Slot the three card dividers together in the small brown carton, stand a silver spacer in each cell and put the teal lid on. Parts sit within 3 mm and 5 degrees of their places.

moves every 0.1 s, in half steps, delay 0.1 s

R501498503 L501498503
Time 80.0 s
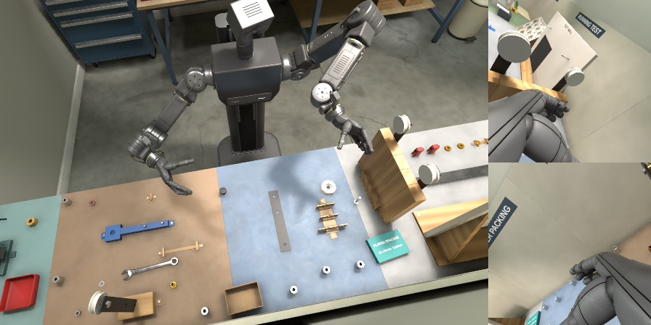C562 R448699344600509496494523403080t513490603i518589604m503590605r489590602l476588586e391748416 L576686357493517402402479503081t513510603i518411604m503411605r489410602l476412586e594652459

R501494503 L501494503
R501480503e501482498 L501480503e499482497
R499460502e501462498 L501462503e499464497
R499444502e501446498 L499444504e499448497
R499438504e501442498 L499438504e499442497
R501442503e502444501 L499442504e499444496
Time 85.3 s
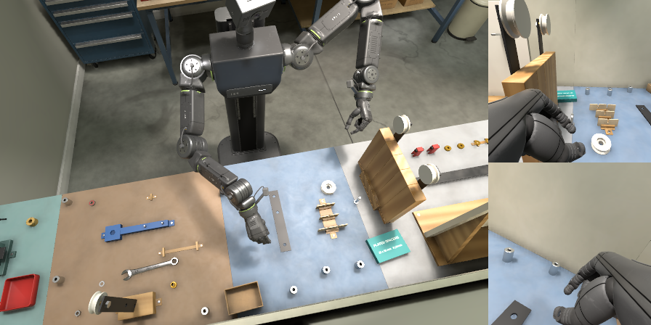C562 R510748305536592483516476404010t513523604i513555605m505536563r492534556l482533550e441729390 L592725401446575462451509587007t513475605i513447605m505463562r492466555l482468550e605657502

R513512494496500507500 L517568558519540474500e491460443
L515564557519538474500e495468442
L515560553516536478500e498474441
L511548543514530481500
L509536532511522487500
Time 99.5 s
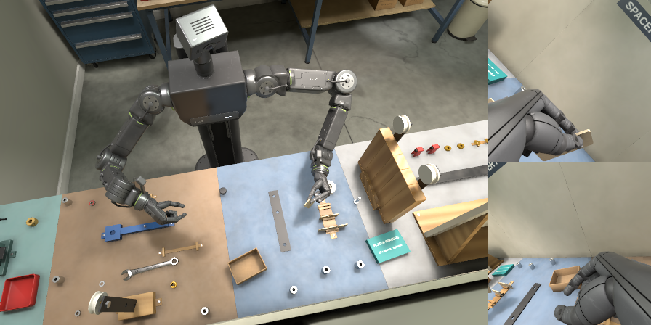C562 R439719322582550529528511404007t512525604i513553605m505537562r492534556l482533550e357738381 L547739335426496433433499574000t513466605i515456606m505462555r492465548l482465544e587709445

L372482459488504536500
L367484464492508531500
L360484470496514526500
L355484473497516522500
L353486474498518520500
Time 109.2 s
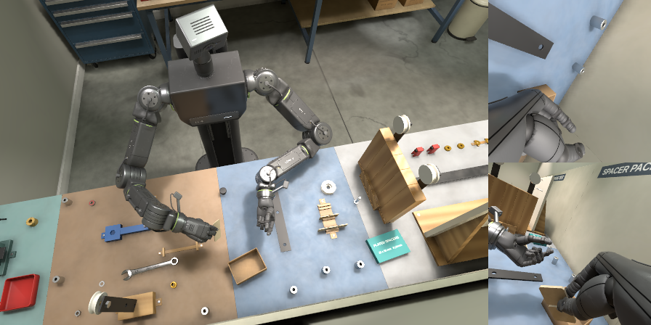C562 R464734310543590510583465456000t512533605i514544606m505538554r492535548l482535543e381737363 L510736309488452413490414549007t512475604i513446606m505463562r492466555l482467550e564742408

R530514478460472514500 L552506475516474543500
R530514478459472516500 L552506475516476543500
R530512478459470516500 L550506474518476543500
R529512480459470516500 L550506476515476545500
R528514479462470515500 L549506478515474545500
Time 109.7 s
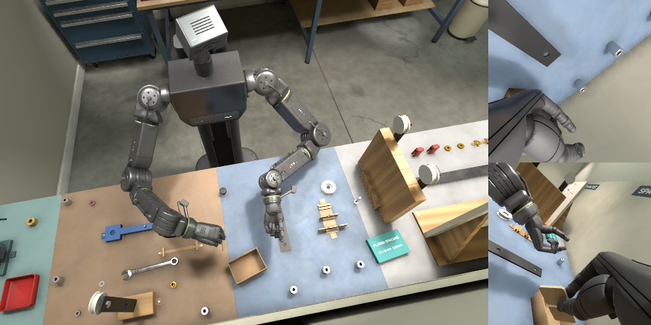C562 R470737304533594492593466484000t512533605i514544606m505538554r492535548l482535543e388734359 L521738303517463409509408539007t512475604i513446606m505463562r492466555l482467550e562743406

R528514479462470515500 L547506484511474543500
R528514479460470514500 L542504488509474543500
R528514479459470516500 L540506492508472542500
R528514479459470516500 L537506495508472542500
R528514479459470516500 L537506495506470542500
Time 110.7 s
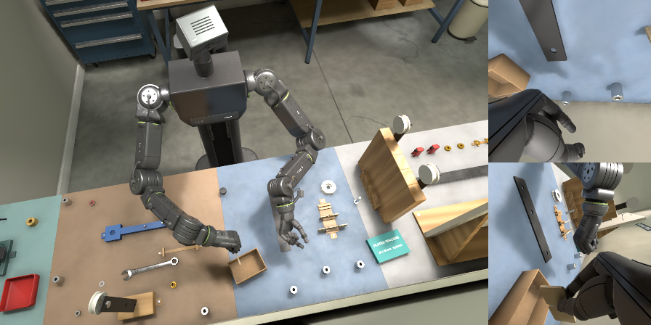C562 R481743294525587457594490533000t512533605i514544606m505538554r492535548l482535543e400729354 L538742299560494420545420540007t512475604i513446606m505463562r492466555l482467550e557745402

hold
hold
R499498502
hold
L497498501
R497498501 L496498501
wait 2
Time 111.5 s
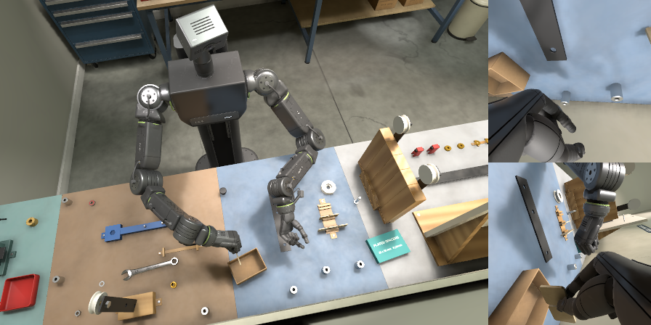C562 R481743294525586456594490533000t512533605i514544606m505538554r492535548l482535543e400729354 L538742299560494420545420540007t512475604i513446606m505463562r492466555l482467550e557745402

hold
hold
R506504495488492505500 L510500501502490513500
R514508490479484508500 L523502499504482527500
R516510488474482509500 L533502496505474537500
R514506490479484508500 L537504495506472542500
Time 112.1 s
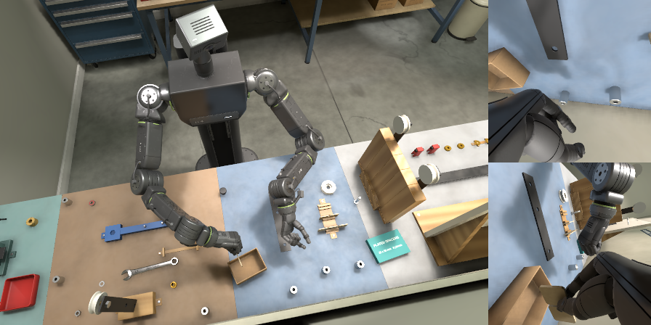C562 R482743293525584452592495538000t512533605i514544606m505538554r492535548l482535543e401728354 L541743299565500424549423541007t512475604i513446606m505463562r492466555l482467550e556745402

L539504496505470544500
R503500499 L537504495505470544500
L537504495505470544500
L540502494505470544500
L539502496505470544500
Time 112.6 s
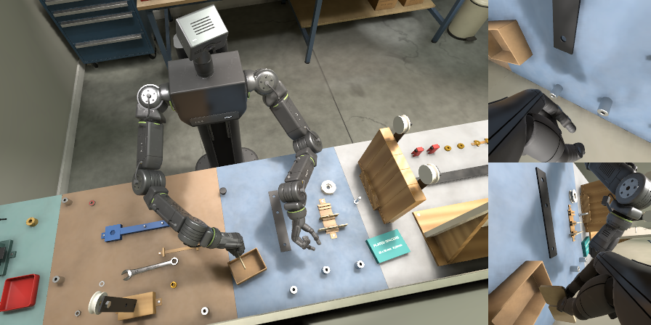C562 R483744291525581447590500543000t512533605i514544606m505538554r492535548l482535543e403728353 L549744297575524439561439550007t512475604i513446606m505463562r492466555l482467550e554745399

L539502498503470543500
L534504505504470541500
L533504508502470540500
L530504512502470540500
L529504515502468540500e510488495
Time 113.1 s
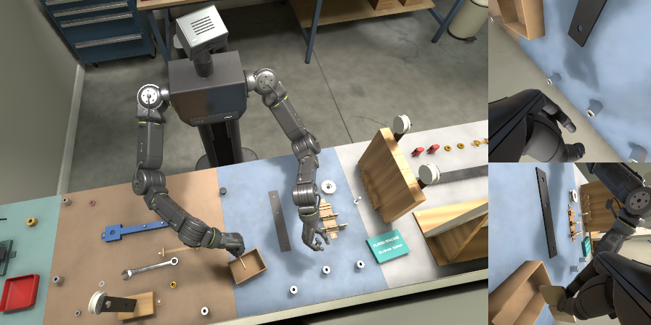C562 R483744291525581447590500543000t512533605i514544606m505538554r492535548l482535543e403728353 L557746298575548456565456562007t512475604i513446606m505463562r492466555l482467550e552744396

L529504515502468540500e525478500
L531504516502468540500e538468506
L531502516501468542500e541464509
L530504518501468542500e543464511
L530504518501468542500e542464513
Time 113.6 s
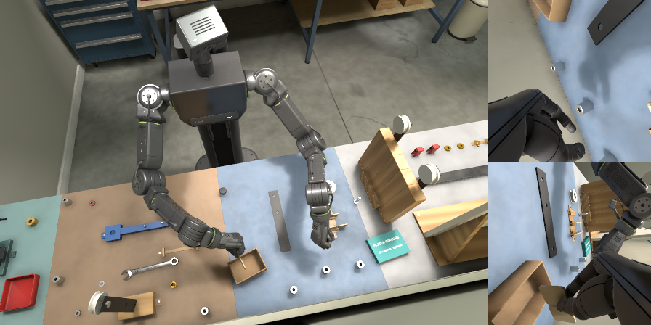C562 R483744291525581447590500543000t512533605i514544606m505538554r492535548l482535543e403728353 L563748301566570472560473576007t512475604i513446606m505463562r492466555l482467550e556740396

L532506519502468540500e541464515
L532504517500468540500e539464515
Rt503511496 L532504519500468540500e539464517
L532504519501468542500e536464518
L532504519501468542500e536462520
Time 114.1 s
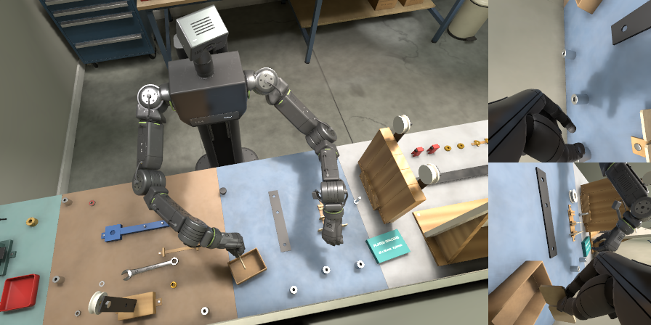C562 R483744291525581447590500543000t513534605i514544606m505538554r492535548l482535543e403728353 L568750305549586486546488588007t512475604i513446606m505463562r492466555l482467550e565733400

L532506519501468542500e530468518
L531506520502468540500e522480517
L529506522501468542500
L528506524501468542500
L527506527501468542500
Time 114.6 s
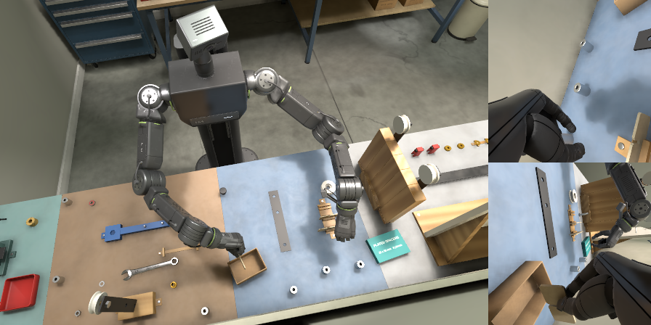C562 R483744291525581447590500543000t513534605i514545606m505538554r492535548l482535543e403728353 L574752309523597495528498596007t512475604i513446606m505463562r492466555l482467550e571728404

L528508530500470540500
L528508530500470540500
L526508529499470542500
L526508529501468542500
L526508529501470542500
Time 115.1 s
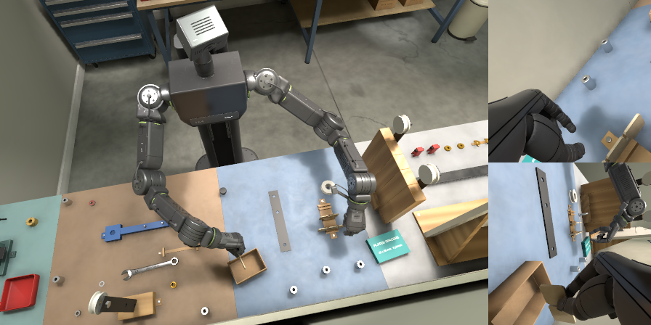C562 R483744291525581447590500543000t513534605i514545606m505538554r492535548l482535543e403728353 L579754314495600497506503600007t512475604i513446606m505463562r492466555l482467550e573729409

L526508529502470540500
L524508529501474536500
L517506524501478530500
L511504518500484521500
L505502510500490513500
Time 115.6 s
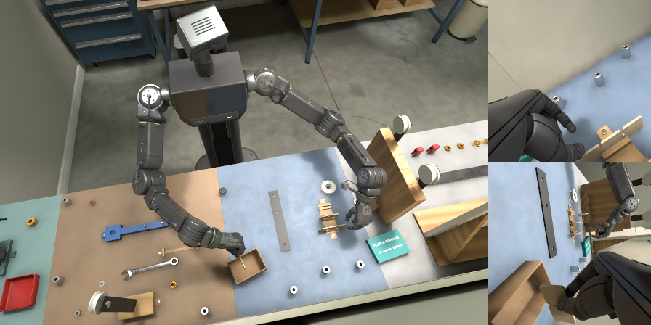C562 R483744291525581447590500543000t513534605i514545606m505538554r492535548l482535543e403728353 L584756319470595495487501599007t512475604i513446606m505463562r492466555l482467550e575731414

hold
hold
hold
Rt501510497
hold
L497498503
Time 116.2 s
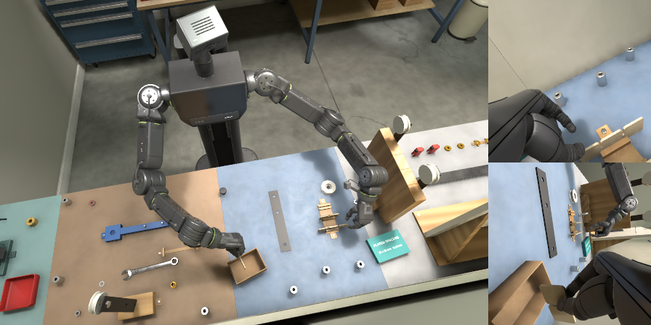C562 R483744291525581447590500543000t513534605i514545606m505538554r492535548l482535543e403728353 L584756320466594494484501599007t512475604i513446606m505463562r492466555l482467550e575731416

R497498503
hold
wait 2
L493506502
L489518503
L484530503
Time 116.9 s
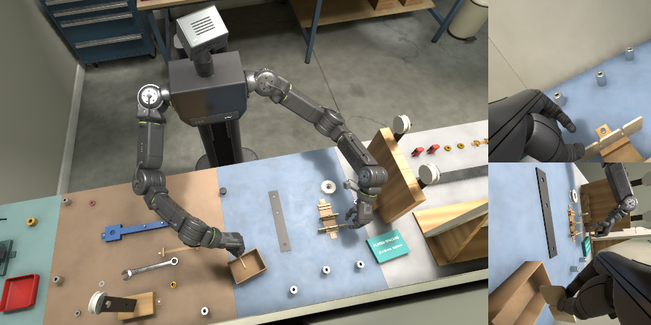C562 R483744292525581447590500543000t512534605i514545606m505538554r492535548l482535543e403728353 L584757320466594494484500599007t512475604i513446606m505463562r492466555l482467550e575732416

L482538503
L483538501
L485536501
L487526500
L491518501
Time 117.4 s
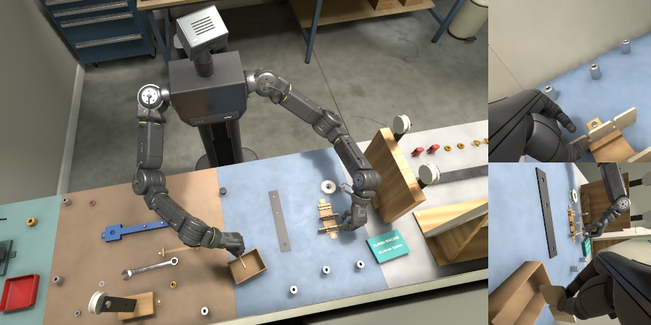C562 R483744292525581447590500543000t512534605i514545606m505538554r492535548l482535543e403728353 L581764320466594494484500599007t512475604i513446606m505463562r492466555l482467550e574735417

L494508500
hold
hold
hold
Lt500498501i500504500
Lt500496501i500506500
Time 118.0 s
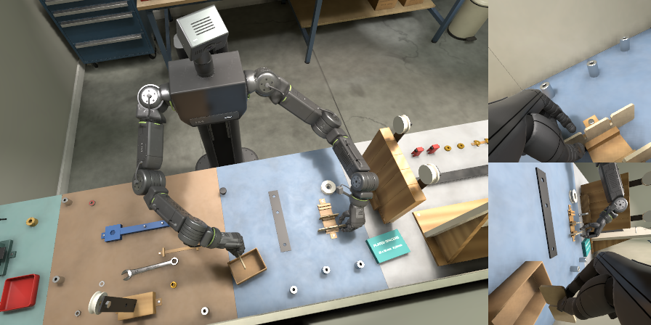C562 R483744292525581447590500543000t512534605i514545606m505538554r492535548l482535543e403728353 L580766320466594494484501599007t512475604i513446606m505463562r492466555l482467550e573736417

L499500502t500496500i500507500
Lt500494500i500507500
Lt500494499i501507499
Lt500495500
Lt500495500
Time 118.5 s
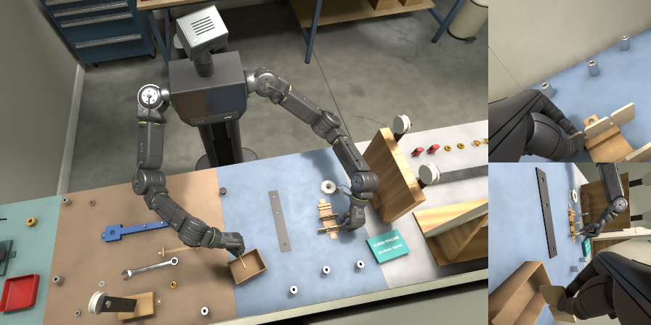C562 R483744292525581447590500543000t512534605i514545606m505538554r492535548l482535543e403728353 L581767320466594494484501599000t512469605i514455606m505463562r492466555l482467550e573736417

Lt501496498i501505498l500500499
Lt501492497i502509497m500500497r500500498l500500498
Ll501500498
Li501509497r500500497l501500498
Lm500500497l501500498
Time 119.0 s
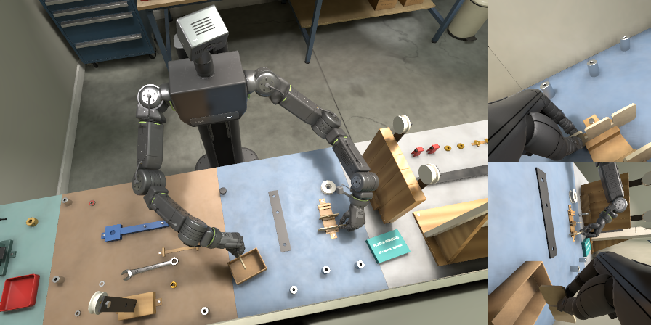C562 R483744292525581447590500543000t512534605i514545606m505538554r492535548l482535543e403728353 L581767320466594494484501599000t513468605i515456606m505463560r492466554l482467549e573736417

Lr500500498l500500498
hold
Lt501492497m500500497r500500498l500500498
R498498499 L497494503
R497494495501502496500 L497488503
R498490487503504490500 L497472503m500499499r500499498l500499499
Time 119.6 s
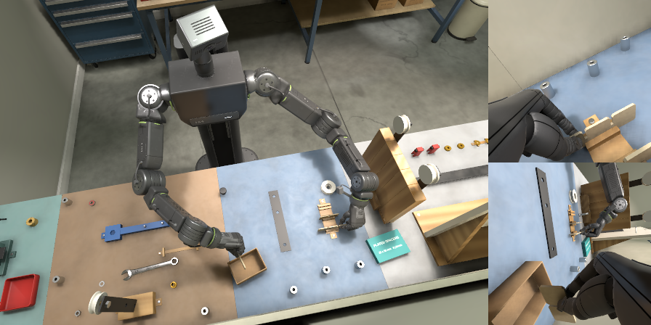C562 R483744291525581447590500543000t512534605i514545606m505538554r492535548l482535543e403728353 L581767320466594494484501599000t513468604i514457606m505463555r492466550l482467546e573736417

R497484478507506483500 L497452501
R498484474508508482500 L488432498502498501500
R497484476507508483500 L473420491503498503500e509470480
R499490485506506487500 L447424483506494506500r499499499l500499499e510462474
R498492493 L419438472509492511500e507458466
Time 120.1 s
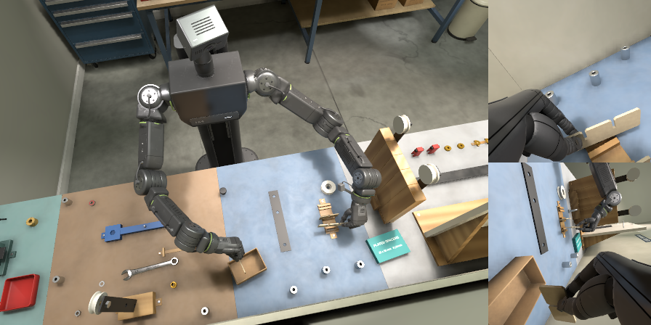C562 R483742287530581450591490540000t512534605i514545606m505538554r492535548l482535543e404727353 L579757319466594494483500599000t513468604i514457606m505462554r492466549l482466545e574733416

L393460462511488512500e495470456
L375478456511486512500e485478447
L364490452512484510500e473492441
L358494451508484507500e466494435
R497498501 L356496450505484504500e461494431
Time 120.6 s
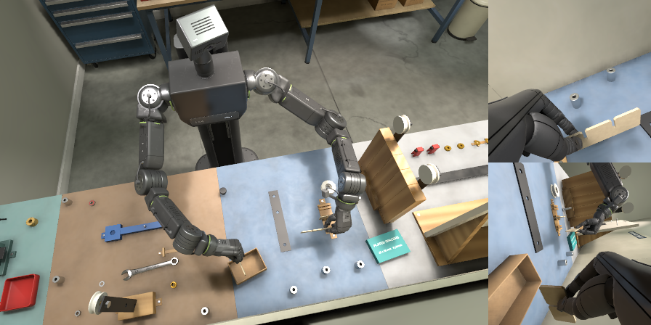C562 R484741286532581451591487538000t512534605i514545606m505538554r492535548l482535543e405727353 L559750312460592498475491597000t512468604i514457606m505462554r491465548l482465544e574727408

L356496450502484501500e454496428
L356498450499484497500e450492427
L356498452495482494500e442492425
L354500451492482491500e438484424
L353502453489482488500e428486422
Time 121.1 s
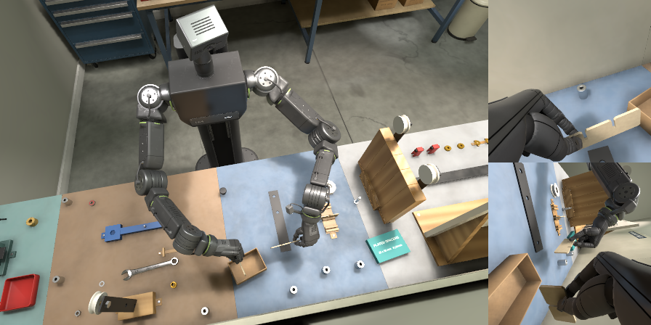C562 R484741286532581450591487538000t512534605i514545606m505538554r492535548l482535543e405727353 L530749301460591496464489593000t512468604i514457606m505462554r491465548l482465544e565726394

L361506456487482488500
L370512459485482487500
L389514465487484489500
Rt503510496 L416512475488488492500
L446508485492492493500
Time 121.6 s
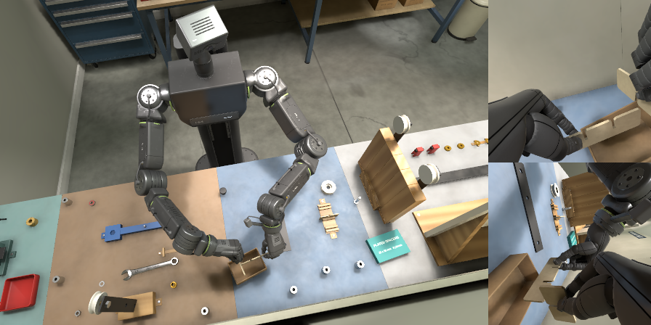C562 R483741286532581450591487538000t512534605i514545606m505538554r492535548l482535543e405727353 L504751291469594484453499588000t512468604i514457606m505462554r491465548l482465544e550725381

hold
hold
hold
hold
hold
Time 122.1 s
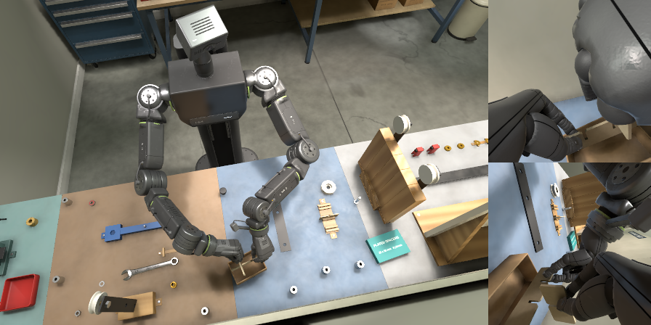C562 R483741286532581450591487538000t513534605i514544606m505538554r492535548l482535543e405727353 L497753289472594480450504586000t512468604i514457606m505462554r491465548l482465544e544726378

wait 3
L501500503
hold
hold
L499498502
hold
hold
L499498502499498497500
L497498501500496494500
L496498501501494490500e485488487
L496500499502494486500
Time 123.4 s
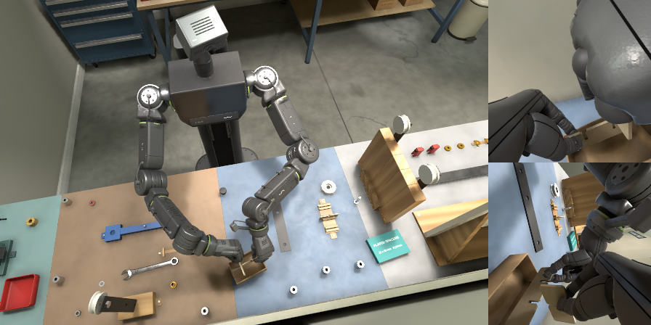C562 R483741286532581450591487538000t513534605i514544606m505538554r492535548l482535543e405727353 L497753289474594479449505586000t512468604i514457606m505462554r491465548l482465544e544726378

L498508499e490480486
L500514500502496494500e496486492
Rt501510497 L497516501500498500500e499490496
L497516501e496502499
R499498502497498501500 L497512501498500506500e499506502
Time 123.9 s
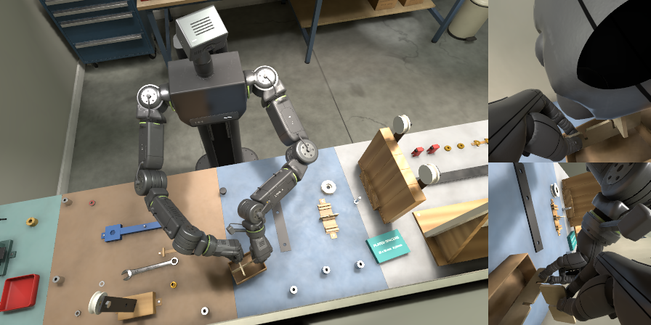C562 R483741286532581450591487538000t513534605i514544606m505538554r492535548l482535543e405727353 L497755288479596480447506584000t512468604i514457606m505462554r491465548l482465544e542723376

R499500502 L499512502496500507500
R499506502494494505500 L503514503495500509500
R502512501491492508500 L505520506494500511500
R502524501491492508500 L503530505495500509500
R500534500494494506500 L501538504496500507500
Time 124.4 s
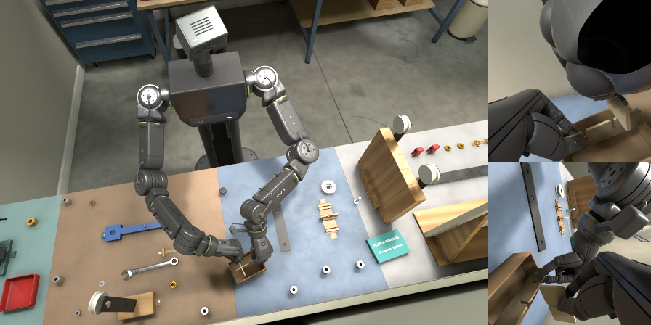C562 R483742286532580449590490542000t513534605i514544606m505538554r492535548l482535543e405727353 L497758288474594477446506584000t512468604i514457606m505462554r491465548l482465544e543725377

R499544502 L501542503
R499548502497498501500 L501538503
R499546504 L501530503
R499540504 L499520502
R499528504
